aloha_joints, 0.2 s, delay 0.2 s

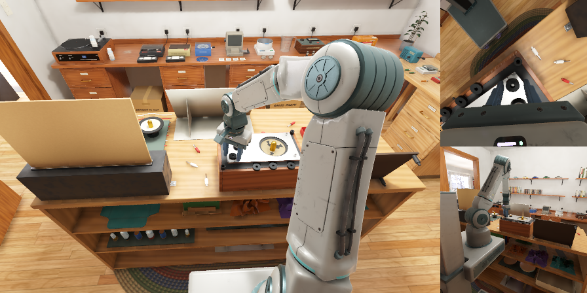R joints 18 29 34 109 -20 49 -121, 521 75 169, 0 0 -100, 53 85 0, 42. Torso joints 601. Base. Head -3 45. Camera -6 148 736, 71 -4 -70, -5 -100 0
[0.312, 0.498, 0.593, 1.895, -0.355, 0.856, -2.118, 0.39, 0.601, 0.000, 0.000, 0.000, -0.051, 0.786]

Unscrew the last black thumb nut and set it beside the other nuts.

[0.137, 0.451, 0.363, 1.901, -0.207, 0.820, -1.259, 0.39, 0.601, 0.000, 0.000, 0.000, -0.051, 0.786]
